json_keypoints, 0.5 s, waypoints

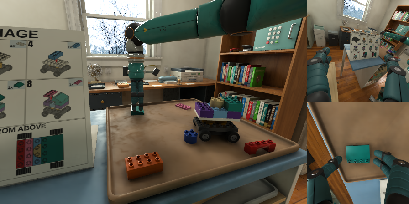R 572 -380 924, 1 1 -100, -81 59 -1, 76, tips 0 -47 145, 12 46 146, -12 46 146. L 421 456 1198, 58 -79 -19, -76 -61 22, 126, tips 0 75 145, 12 -74 147, -12 -74 147. Base. Head -45 17. Camera 174 -66 1081, 67 -68 -29, -71 -70 0
{"right": {"points": [570.3, -380.9, 1043.9, 611.1, -407.8, 924.2, 533.1, -351.5, 923.6], "thumb": [0.0, -47.3, 145.2], "index": [11.5, 46.1, 146.4], "middle": [-11.5, 45.8, 146.3]}, "left": {"points": [351.8, 550.6, 1221.3, 365.9, 411.0, 1214.2, 476.9, 500.3, 1182.0], "thumb": [0.0, 75.1, 145.4], "index": [11.5, -74.1, 146.5], "middle": [-11.5, -74.1, 146.5]}, "base": [0.0, 0.0, 0.000], "head": [-0.791, 0.297]}

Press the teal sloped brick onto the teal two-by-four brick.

{"right": {"points": [570.8, -383.0, 1024.8, 612.1, -410.1, 905.2, 533.7, -353.5, 904.4], "thumb": [0.0, -47.6, 145.2], "index": [11.5, 46.5, 146.4], "middle": [-11.5, 46.2, 146.3]}, "left": {"points": [351.8, 550.4, 1221.5, 365.9, 410.9, 1214.4, 476.9, 500.2, 1182.3]}}
